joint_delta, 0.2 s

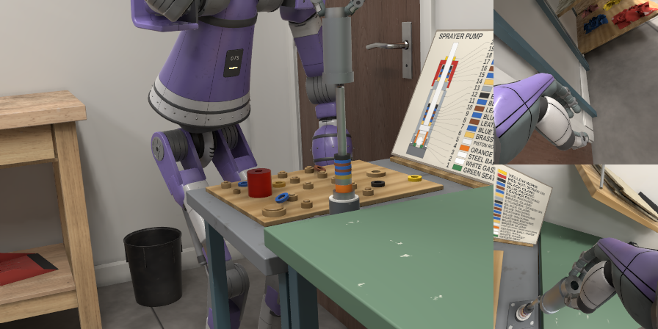R joints 109 33 -39 54 72 -90 -27, 662 -264 1128, 0 0 -100, 77 63 0, 26, tips 15 27 124, 24 69 125, 6 68 125, -10 42 56. L joints 17 30 -59 48 -91 -26 151, 197 276 435, 0 0 -100, -100 1 0, 34, tips 15 -22 124, 21 -72 125, 4 -71 126, -12 -72 122. Torso joints 429. Base. Camera 1365 -990 1121, -78 59 -22, 62 78 -7

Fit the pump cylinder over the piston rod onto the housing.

R469518509573505499543485t503529489i498483495m500486495r500499500 L500500499499499500502501t500500500i500501500m500500500r500500500 B500500500
